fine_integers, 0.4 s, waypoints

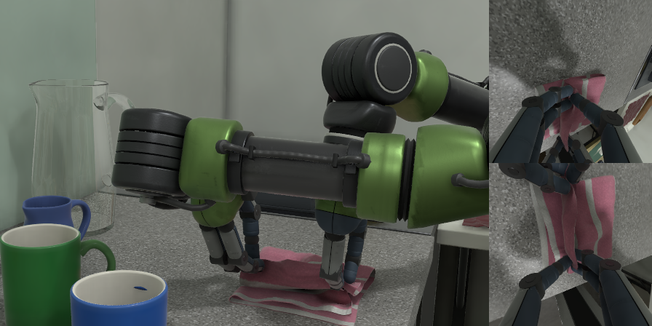R 417 99 45, 8 -38 -92, -6 -92 38, 0, tips 0 -6 147, 12 7 148, -12 7 148. L 529 88 45, -16 -50 -85, -5 -86 51, 0, tips 0 8 147, 12 -5 148, -12 -4 148. Base. Camera 290 815 323, 32 -93 -21, -94 -33 3
41740,9932,4526,27490,-568,1291,0,0,-602,14663,1152,707,14776,-1152,725,14774,52949,8758,4533,26002,-1240,-1929,0,0,817,14699,1152,-498,14760,-1152,-425,14808,0,0,0

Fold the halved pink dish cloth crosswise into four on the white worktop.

41717,10739,3761,27478,-616,1153,48,0,247,14291,1151,47,14506,-1152,34,14495,52890,9439,3915,25958,-1291,-2118,0,0,-143,14312,1152,156,14483,-1152,313,14516,-2,4,2
